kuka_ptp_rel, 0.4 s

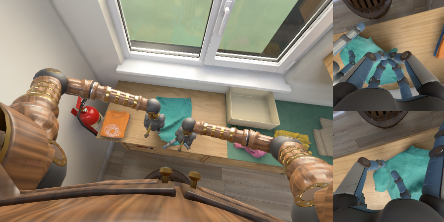R joints 46 44 -126 99 36 -73 47, 423 -61 875, 0 0 -100, 87 50 0, 30, tips 0 -25 179, 144 0 160, 0 24 179, -146 0 157. L joints 45 67 -131 113 49 -67 29, 449 137 973, 0 1 -100, -54 84 1, 4, tips 0 12 179, 11 -3 179, 1 -11 179, -14 0 179. Torso joints 670. Base. Camera 101 11 1895, 46 7 -88, 15 -99 0

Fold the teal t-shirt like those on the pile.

R: PTP_REL {A1 -0.31, A2 -0.64, A3 0.01, A4 -1.54, A5 -0.20, A6 0.77, A7 -0.51}
R: GRIP(29.8)
L: GRIP(0.0)
